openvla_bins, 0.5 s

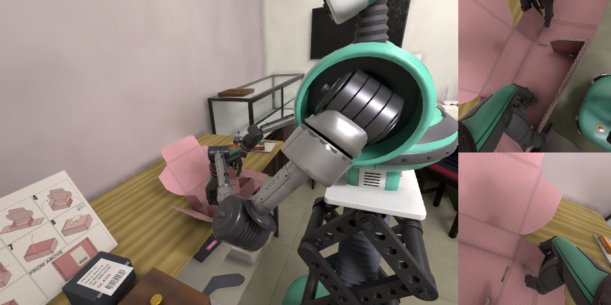R 23 97 1072, -2 99 17, -73 -13 68, 33, tips 15 23 124, 21 71 126, 4 71 125, -12 71 122, -27 73 109. L -10 199 852, 28 96 -3, 41 -15 -90, 65, tips 15 -3 124, 21 -82 125, 4 -86 125, -13 -82 122, -27 -84 109. Base. Camera 563, -10 -90 -41

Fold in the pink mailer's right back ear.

126 133 80 129 103 147 88 128 128 128 128 128 128 128 128 128 128 128 128 128 128 128 128 128 128 128 128 128 173 128 128 128 128 128 128 128 128 128 128 128 128 128 128 128 128 128 128
